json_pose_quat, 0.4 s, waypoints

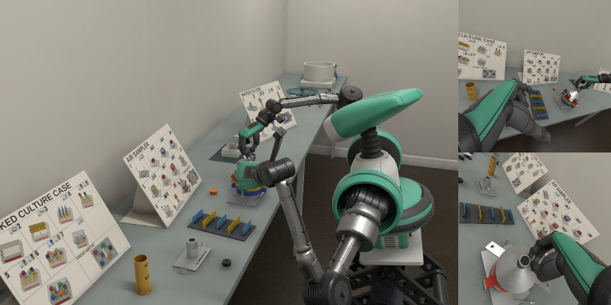R 556 -181 182, 4 5 -100, 76 64 7, 0, tips 12 41 121, 25 54 124, 6 49 123, -10 43 56, -22 41 51. L 378 294 317, -1 -82 -57, -100 1 0, 68, tips 15 9 124, 15 -103 125, 6 -44 74, -10 -40 66, -21 -39 60. Base. Camera 59 1373 828, 33 -87 -36, -94 -35 -1
{"right": {"position": [0.556, -0.181, 0.182], "rotation": [0.010, 0.423, 0.906, 0.032], "gripper": 0.000, "thumb": [0.012, 0.041, 0.121], "index": [0.025, 0.054, 0.124], "middle": [0.006, 0.049, 0.123], "ring": [-0.010, 0.043, 0.056], "little": [-0.022, 0.041, 0.051]}, "left": {"position": [0.378, 0.294, 0.317], "rotation": [0.328, 0.626, -0.629, 0.325], "gripper": 0.068, "thumb": [0.015, 0.009, 0.124], "index": [0.015, -0.103, 0.125], "middle": [0.006, -0.044, 0.074], "ring": [-0.010, -0.040, 0.066], "little": [-0.021, -0.039, 0.060]}, "base": [0.000, 0.000, 0.000]}

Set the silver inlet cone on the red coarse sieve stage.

{"right": {"position": [0.554, -0.183, 0.182], "rotation": [0.008, 0.459, 0.887, 0.041], "thumb": [0.015, 0.036, 0.125], "index": [0.024, 0.054, 0.126], "middle": [0.006, 0.050, 0.126], "ring": [-0.010, 0.040, 0.066], "little": [-0.021, 0.039, 0.060]}, "left": {"thumb": [0.015, 0.010, 0.124], "middle": [0.006, -0.044, 0.073], "little": [-0.022, -0.039, 0.060]}}
